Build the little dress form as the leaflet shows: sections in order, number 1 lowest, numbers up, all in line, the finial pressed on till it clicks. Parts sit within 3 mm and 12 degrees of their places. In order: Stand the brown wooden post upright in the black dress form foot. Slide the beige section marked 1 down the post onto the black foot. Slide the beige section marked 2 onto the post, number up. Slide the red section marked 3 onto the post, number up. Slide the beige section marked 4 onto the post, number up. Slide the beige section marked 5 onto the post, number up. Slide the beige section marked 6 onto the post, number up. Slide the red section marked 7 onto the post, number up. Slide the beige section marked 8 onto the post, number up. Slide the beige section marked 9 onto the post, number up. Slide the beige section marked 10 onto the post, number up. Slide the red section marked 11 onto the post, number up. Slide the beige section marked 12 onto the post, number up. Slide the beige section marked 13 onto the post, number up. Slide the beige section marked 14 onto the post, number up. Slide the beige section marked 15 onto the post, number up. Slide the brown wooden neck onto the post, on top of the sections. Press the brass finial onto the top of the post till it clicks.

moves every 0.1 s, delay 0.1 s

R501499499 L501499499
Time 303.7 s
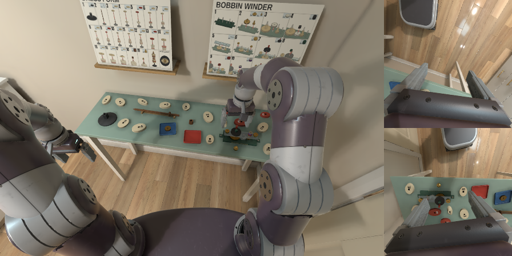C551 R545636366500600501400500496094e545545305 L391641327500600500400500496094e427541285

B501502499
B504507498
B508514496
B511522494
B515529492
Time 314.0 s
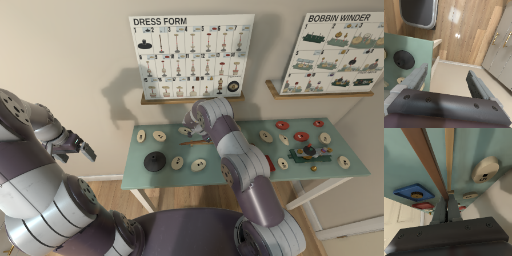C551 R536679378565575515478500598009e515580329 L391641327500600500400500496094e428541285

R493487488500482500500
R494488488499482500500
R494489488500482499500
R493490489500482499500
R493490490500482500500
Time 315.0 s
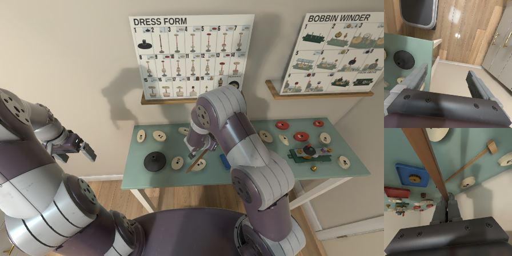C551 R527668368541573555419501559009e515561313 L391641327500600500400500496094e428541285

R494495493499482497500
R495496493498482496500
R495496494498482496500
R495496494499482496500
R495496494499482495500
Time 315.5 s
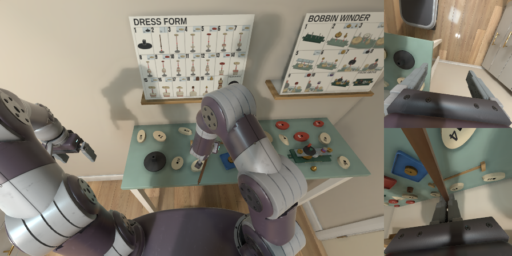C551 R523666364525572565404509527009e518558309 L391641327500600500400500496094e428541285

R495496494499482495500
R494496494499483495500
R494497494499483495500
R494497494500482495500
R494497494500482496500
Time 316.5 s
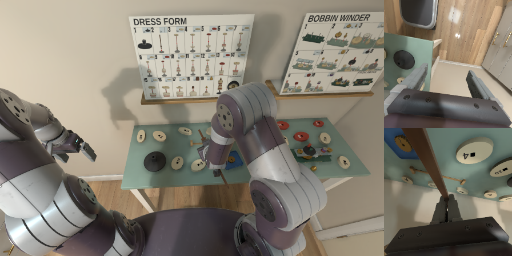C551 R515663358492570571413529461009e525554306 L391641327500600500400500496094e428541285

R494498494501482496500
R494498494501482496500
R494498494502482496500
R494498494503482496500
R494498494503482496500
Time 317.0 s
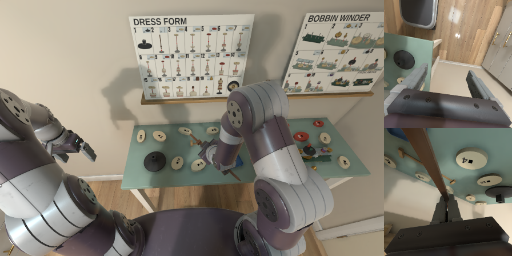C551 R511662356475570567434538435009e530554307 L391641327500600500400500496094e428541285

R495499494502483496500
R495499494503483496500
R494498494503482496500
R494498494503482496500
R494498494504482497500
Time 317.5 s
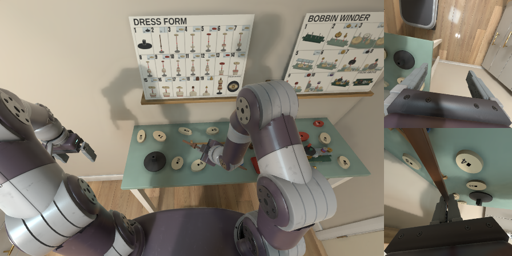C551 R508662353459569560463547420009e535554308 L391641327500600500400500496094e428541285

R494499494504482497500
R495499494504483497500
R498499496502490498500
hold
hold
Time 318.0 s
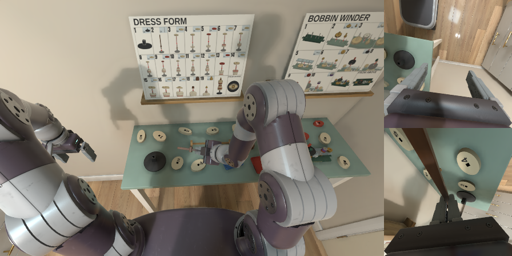C551 R505662351448569551488553416009e537554309 L391641327500600500400500496094e428541285

R497499497502492499500
R495498495504484498500
R495498494505482498500
R495499494505482498500
R495499494505482498500
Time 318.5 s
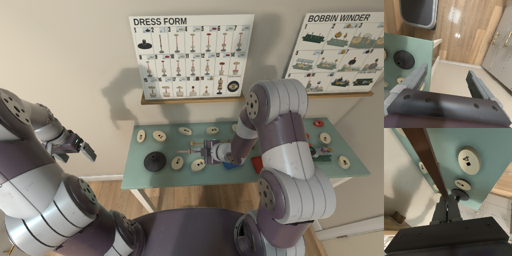C551 R503661349440568543508558419009e540555311 L391641327500600500400500496094e428541285

R495499493505482498500
R495499493505483498500
R495499494505483499500
R495499494505482499500
R495499494505482499500
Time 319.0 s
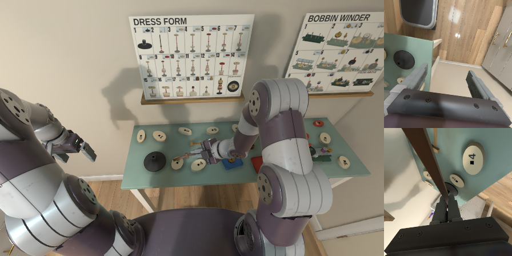C551 R500661346431567527536564433009e541556314 L391641327500600500400500496094e428541285

R495498494506482499500
R496499493506482500500
R496499493505482500500
R495499494506483500500
R495499494507483500500
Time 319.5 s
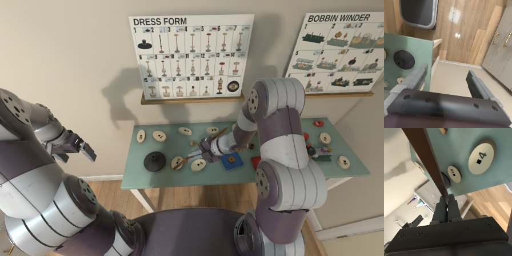C551 R497661343426566509557570457009e541558316 L391641327500600500400500496094e428541285

R494499493507483501500
R493499492508484501500
R492499493511486501500
R491499492512487501500
R490499492513487501500
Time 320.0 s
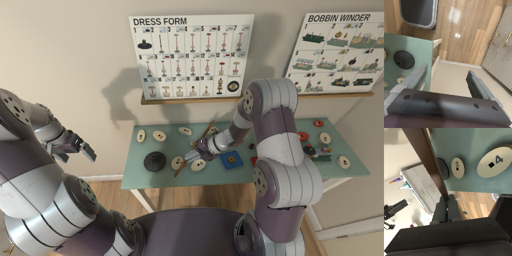C551 R492661339424565497565575488009e539559317 L391641327500600500400500496094e428541285

R490499492514487501500
R490499492514488501500
R490499493514488501500
R490499493514488501500
R489499494514488501500
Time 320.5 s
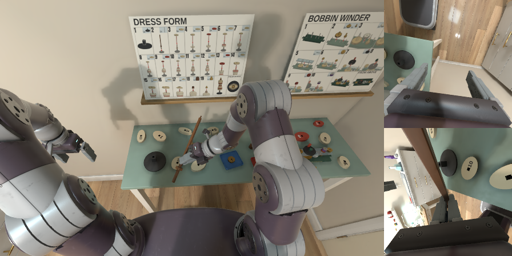C551 R487661336425566497564574521009e535559315 L391641327500600500400500496094e428541285

R489500494514488501500
R490499495514488501500
R490498495514488501500
R489497496514488501500
R489496496514488501500e492499497
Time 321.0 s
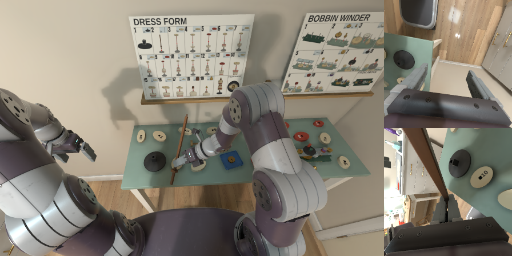C551 R480661333425566497554565554009e531559312 L391641327500600500400500496094e428541285

R490495497514488501500e493498497
R490495498514488501500e494499496
R489495500514488501500e494498495
R489494501514488501500
R489494501513488501500
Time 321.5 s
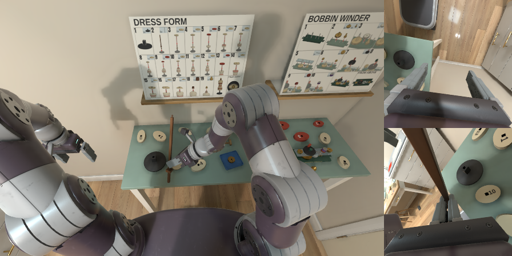C551 R473659333425566497535544582009e527557309 L391642327500600500400500496094e428541285

R489494502514488501500
R489494504514488501500
R490494506514488501500
R489494506514488501500
R489494507514488501500
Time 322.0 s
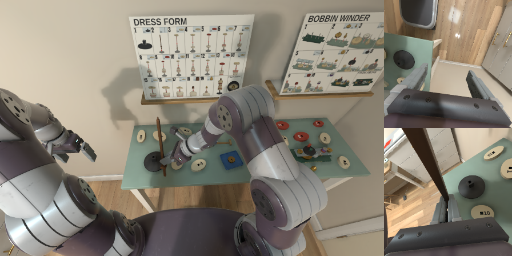C551 R466656335425566497514520597009e524557308 L391642327500600500400500496094e428541285

R491494508512489501500
R493495507510491501500
R495497505507494501500
R497498503505496501500
R499498501
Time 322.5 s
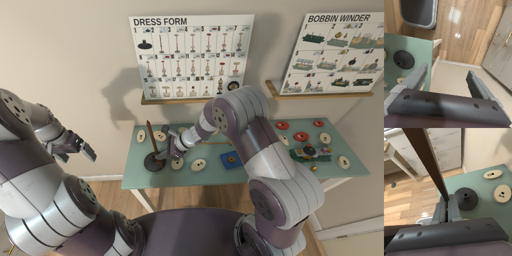C551 R462654339425566496496502600009e522558308 L392642327500600500400500496094e428541285

hold
hold
R496499506500500499500
R489498514500499499500
R481498523500498499500
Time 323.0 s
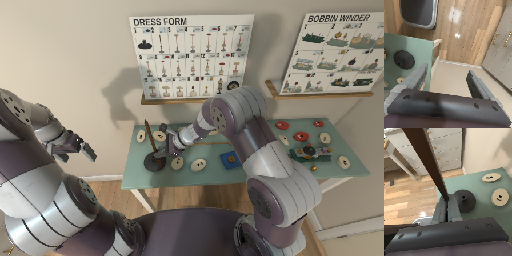C551 R459654343425566496494500600009e521560310 L391642327500600500400500496094e428541286

R477498529501497500500
R480500525501498500500
R486502517501499500500
R494502508
R499503502
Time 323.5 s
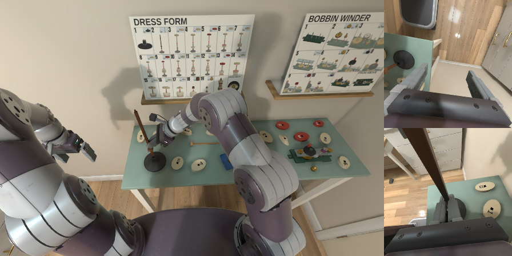C551 R450655354426567493490500600009e516565316 L392642327500600500400500496094e428541285

hold
hold
hold
R501500499
R502502499
R502503499
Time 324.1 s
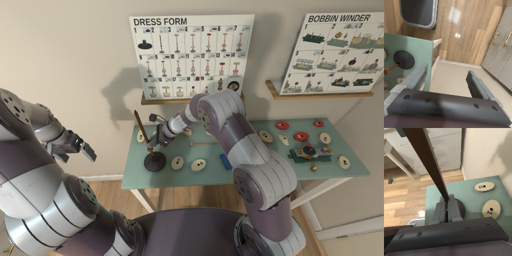C551 R449656354426567493491500600009e515567317 L392642327500600500400500496094e428541285

R501502499
R501502499
R501503499
R501503499
R501502499
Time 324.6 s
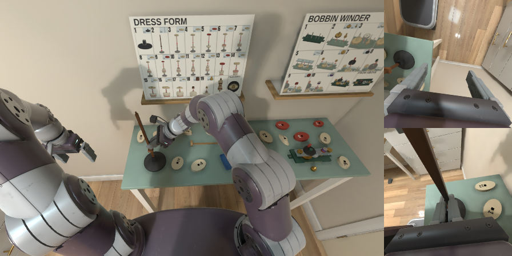C551 R449658354426567493491500600009e515568317 L392642327500600500400500496094e428541285

R501502499
R501503499
R501505499
R501499500500500500500
R500499499
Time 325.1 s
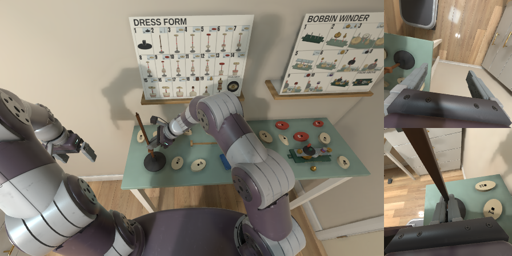C551 R449659355425566493491500600009e515569318 L391642327500600500400500496094e427541286

hold
hold
hold
hold
hold
R501498499
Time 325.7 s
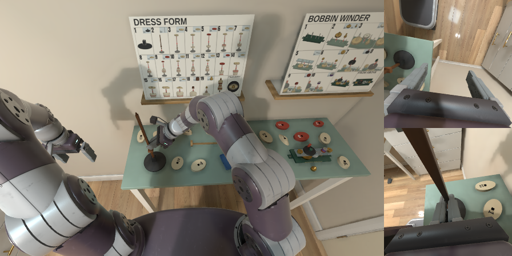C551 R449658354426567493491500600009e515569318 L392642327500600500400500496094e428541285

R501497499
R502497499
R502498498
hold
hold
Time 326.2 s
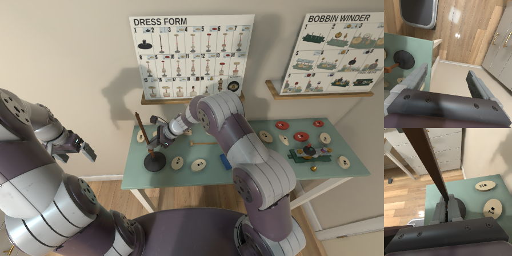C551 R450658354426567493491500600009e515568317 L392642327500600500400500496094e428541285

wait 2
R501501500
R501503500
R501504499
R501504499500500500500
R501504500
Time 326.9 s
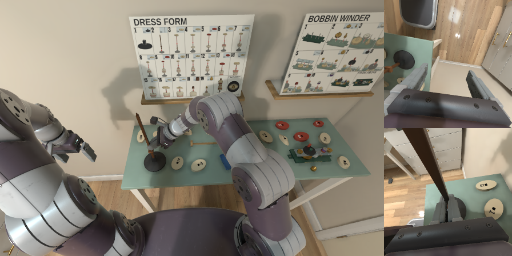C551 R449660354426567493490500600009e515570318 L392642327500600500400500496094e428541285

R501504499
R501505499
R501505499
R501504499
R501504500
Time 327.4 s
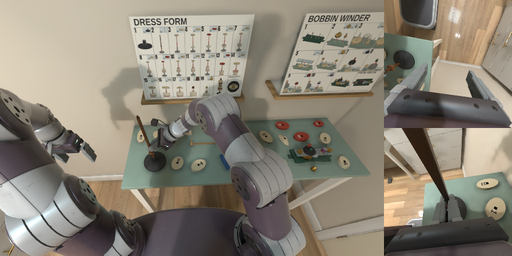C551 R449663354426567493490500600009e514572319 L392642327500600500400500496094e428541285

R501503500
R501503499
R501503499
R501503499
R501502500
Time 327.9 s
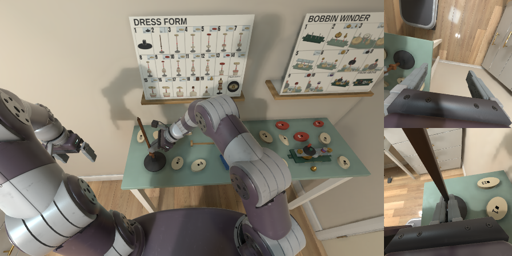C551 R449665354426567493490500600009e514573320 L392642327500600500400500496094e428541285

R501502500
R501503499
R501503499
R501502500
hold
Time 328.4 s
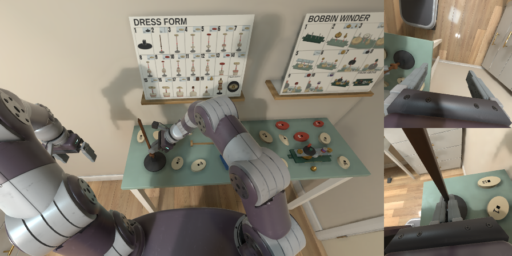C551 R449667354426566493490500600009e514575321 L392642327500600500400500496094e428541285

hold
hold
R501499499500500500500
hold
hold
hold
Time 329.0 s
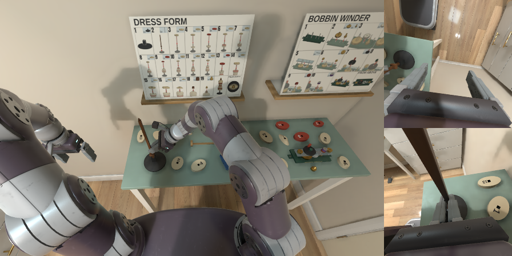C551 R450667354426566492490500600009e514574320 L392642327500600500400500496094e428541285

R501499499500500500517
hold
hold
hold
hold
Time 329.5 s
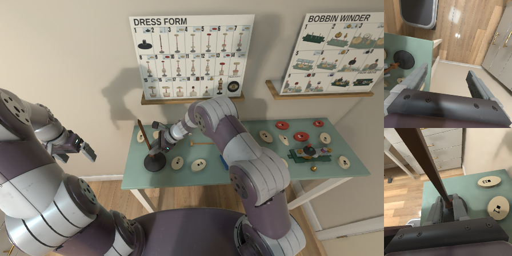C551 R450667354426566492490501600026e514574320 L392642327500600500400500496094e428541285

hold
hold
R504499500500500500540
R508499500501500499540
R515496500501500499540
R519494501500500500515
